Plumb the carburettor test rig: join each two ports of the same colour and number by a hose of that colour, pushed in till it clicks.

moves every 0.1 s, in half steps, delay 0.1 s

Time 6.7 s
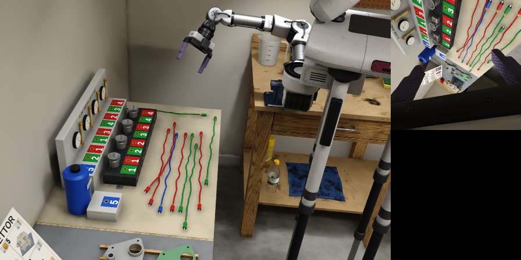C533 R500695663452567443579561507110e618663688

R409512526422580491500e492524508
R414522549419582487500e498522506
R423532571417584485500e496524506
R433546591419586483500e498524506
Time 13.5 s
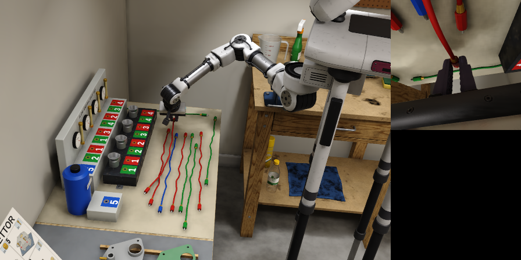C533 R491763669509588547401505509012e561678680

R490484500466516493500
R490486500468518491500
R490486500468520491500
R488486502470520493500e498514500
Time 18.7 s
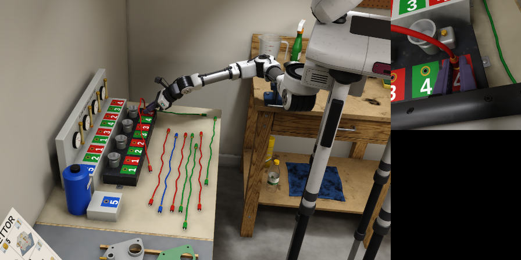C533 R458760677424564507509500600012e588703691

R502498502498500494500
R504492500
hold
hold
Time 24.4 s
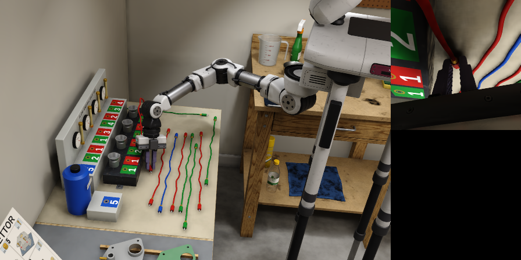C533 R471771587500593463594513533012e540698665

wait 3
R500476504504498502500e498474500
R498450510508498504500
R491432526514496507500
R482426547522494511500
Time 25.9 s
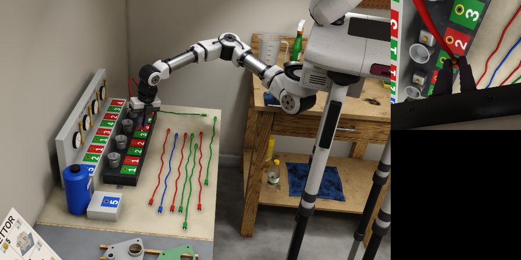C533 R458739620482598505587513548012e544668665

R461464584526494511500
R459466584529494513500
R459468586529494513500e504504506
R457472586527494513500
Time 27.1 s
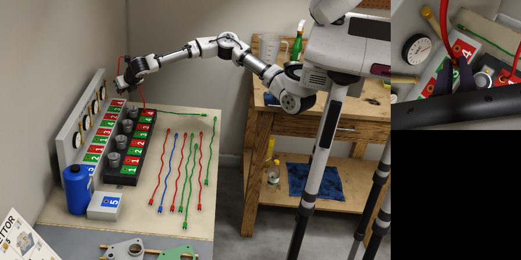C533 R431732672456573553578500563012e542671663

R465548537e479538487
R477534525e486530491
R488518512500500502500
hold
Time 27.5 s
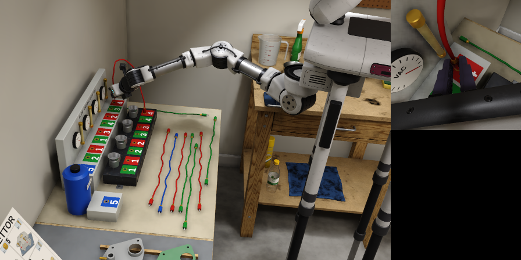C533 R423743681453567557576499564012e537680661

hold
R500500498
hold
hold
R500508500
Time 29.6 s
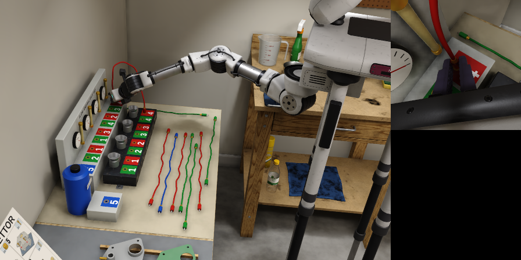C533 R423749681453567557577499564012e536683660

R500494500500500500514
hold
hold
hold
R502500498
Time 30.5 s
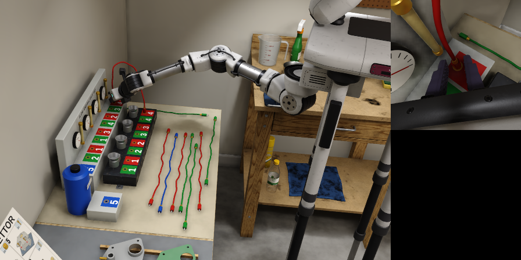C533 R423748681453567557577499564026e536683660

R525468471500500500503
R538448456
R546438448502498498500e527440513
R548434442504490490500e528432507
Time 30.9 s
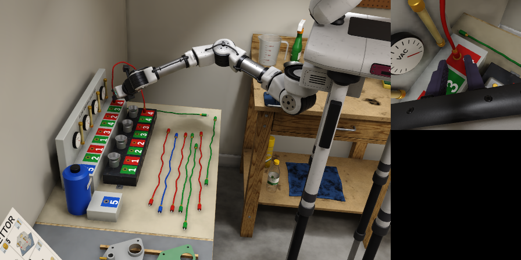C533 R429740673452567557576499565029e540677663

R550434442505482480500e528436505
R550434442507476474500e526462511
R548434442509474472500e525486517
R548438446509474472500e519498517
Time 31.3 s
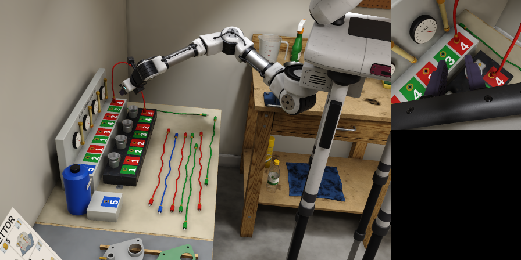C533 R439725661454571554565486574029e546664665

R546442448509476472500e514496511
R540458458509476472500e506506508
R535476469509474472500e504506506
R533496479507474472500
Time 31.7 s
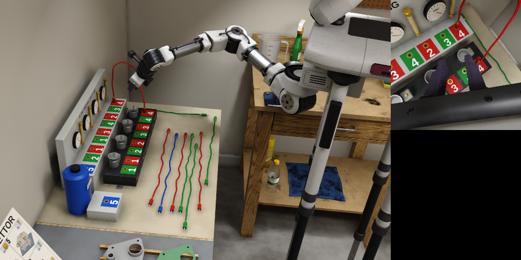C533 R448714650460576550546469583029e549664667

R533506485507476472500
R534514487509476472500
R532520489509474474500
R530524491509474474500
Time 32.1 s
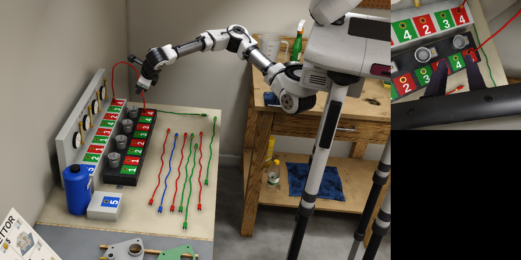C533 R456716647467582548518456588029e551663669

R530526493509476472500
R530526495509476472500e502496500
R530528497507474474500e502496500
R528528499507474474500
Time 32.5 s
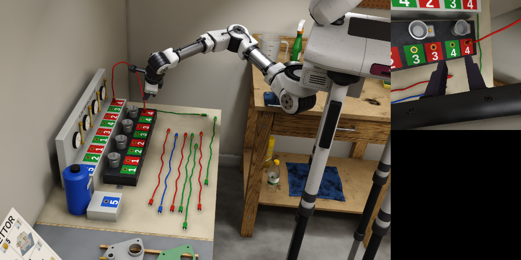C533 R462721646475584548495450586029e551663669

R526530497507476474500
R526530497509476474500
R526530499509476472500
R524530499509476472500
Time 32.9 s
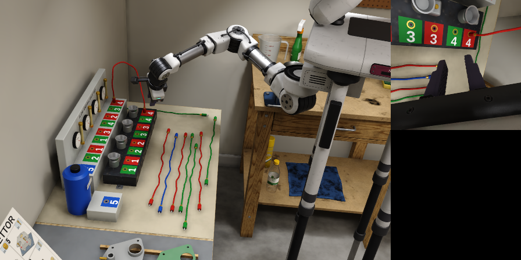C533 R469729645484586549465449579029e551664669

R524530501507474474500
R524532501507474474500e496500496
R524532501509476474500
R522530501509476474500
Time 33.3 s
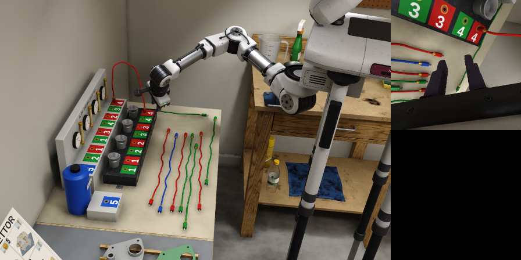C533 R474735645492585551441454567029e549665668

R522532503509474474500
R522532503509474474500
R520532503509476474500
R518534503507476474500
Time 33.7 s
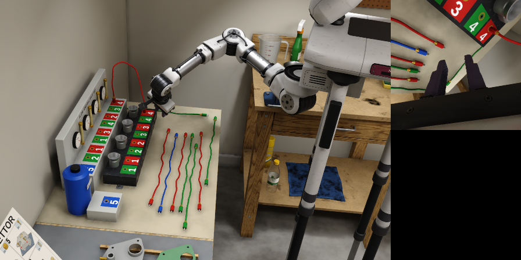C533 R479742646498583556422464551029e547667667

R518534505507476472500
R518534507509476472500e488506490
R518534507509474474500
R516534509509474474500
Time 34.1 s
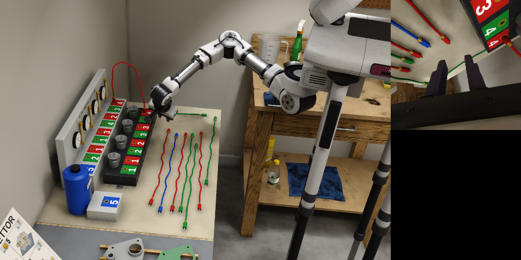C533 R483750647504579561408480533029e544669665

R512534512507476474500
R509536514507476476500
R507538518507478478500
R505538520505486484500
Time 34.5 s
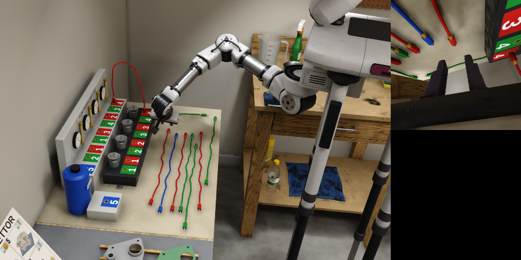C533 R485758650507574566401497515029e542673664

R503534518502494492500e494512498
R500520510e498506500
R500506504500498500500
hold
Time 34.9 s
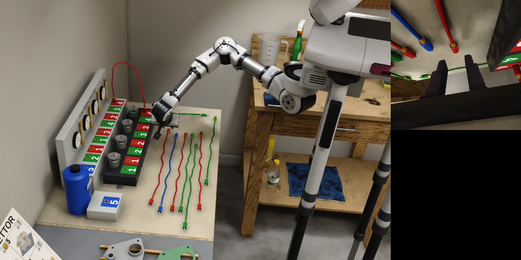C533 R485763653508574567401500512029e541675664

hold
R500518510500500500497
R501536520502500500500
R501536520
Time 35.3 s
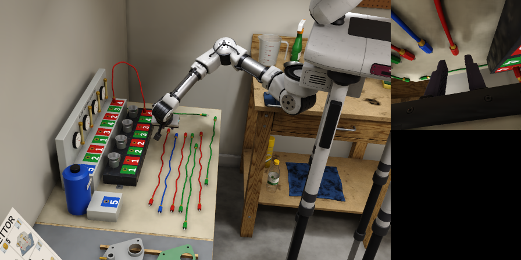C533 R486766655508573568401500511029e541677665

R501528514
R500518510
R500512508
hold
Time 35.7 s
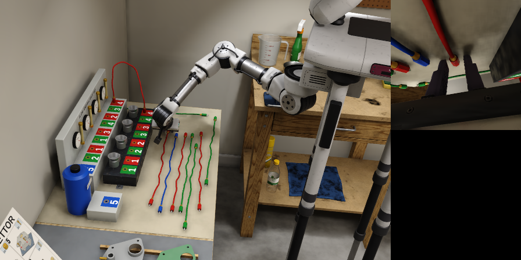C533 R486770657508573568401500511026e541680665

hold
R500500500500500500474
hold
hold
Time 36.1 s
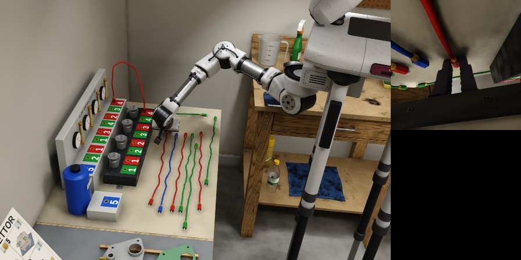C533 R486771657508573568401500511013e541680665

hold
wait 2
R500482494498504500500
R500466490494510498500e502480498
R500466490488520496500e502482498
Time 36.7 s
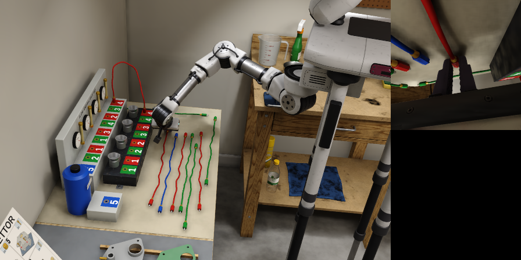C533 R486768657509574567401501513012e542680665

R498474492486530495500
R496480494484536495500
R494482494484536497500
R492482494486536501500
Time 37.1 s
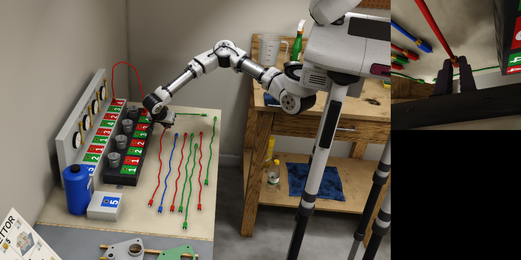C533 R485762655528581552408507538012e541679665

R492484494488536500500
R490486494488536500500
R490486492490538502500
R490486492492538504500e498502496
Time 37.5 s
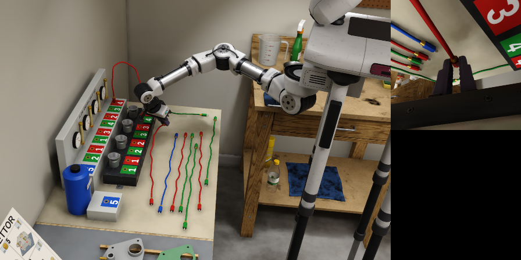C533 R483759654539585536422510561012e540683664

R490484494492536506500
R488484494494536510500
R488486494496538512500
R486486495496538512500
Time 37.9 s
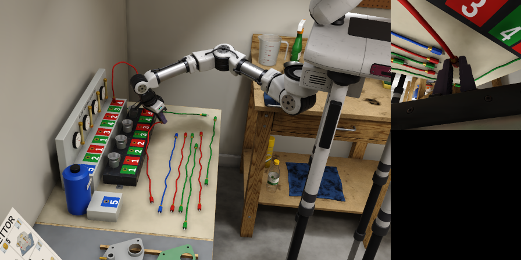C533 R480756652541588522438509578012e540683665

R486486495499536514500
R486488495501534518500e515490513
R488488494501532522500e521484519
R486488495501530524500e525484521
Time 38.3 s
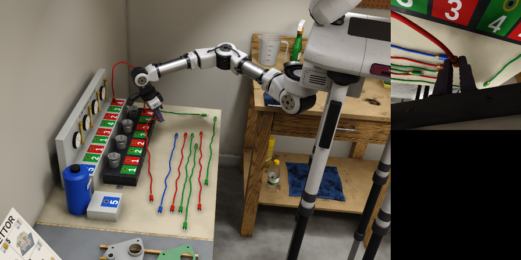C533 R477753651533594511463502593012e544681668

R486488495501530526500e527484523
R484488495503528528500
R484488497503524530500
R484488495503520532500
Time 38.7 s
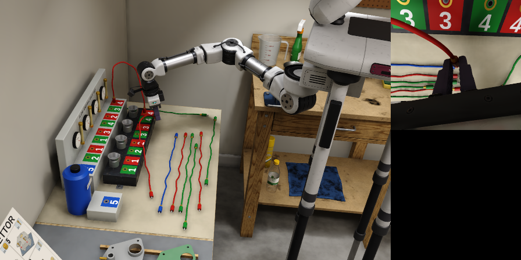C533 R474751650515599508483494598012e550678673

R484488495503520534500
R484490495501518534500
R484490497501514536500e541486524
R482490497501510538500e539488523
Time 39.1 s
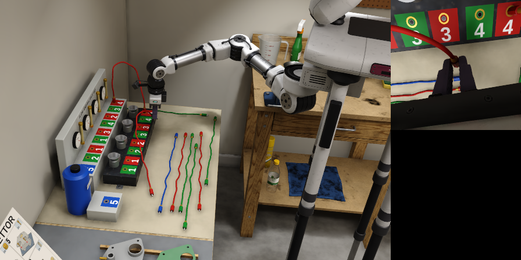C533 R470748649490599510499490599012e558675678

R482492495499510538500e539494523
R482492495497508538500
R480494497497506538500
R480496497497504538500
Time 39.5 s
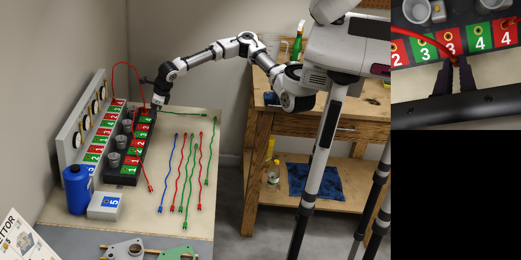C533 R466747648466593511507491599012e565674681

R480498497497502538500
R480502499496500540500
R480506499496500540500e535544521
R476518501495498536500e529556517
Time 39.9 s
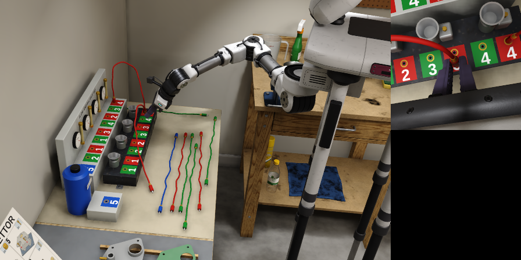C533 R461747647438578509510496599012e574682687

R474530501495496532500e523572513
R474536501495498520500
R478532503498500510500
R486520501
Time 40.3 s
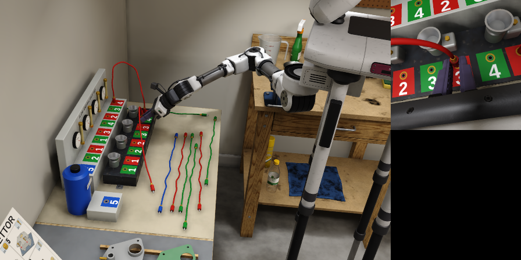C533 R456754648426567506509501600012e576695688

hold
hold
hold
R500508500498500502500
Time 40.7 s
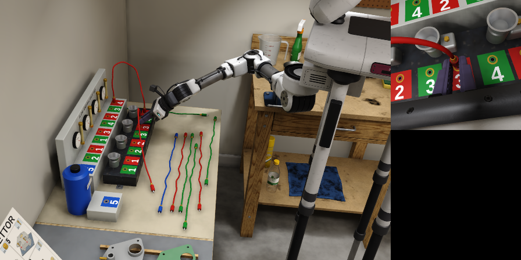C533 R455754647426567506509500600012e576696688

R498514500
R500518500
R500522500
R498530500e496512498
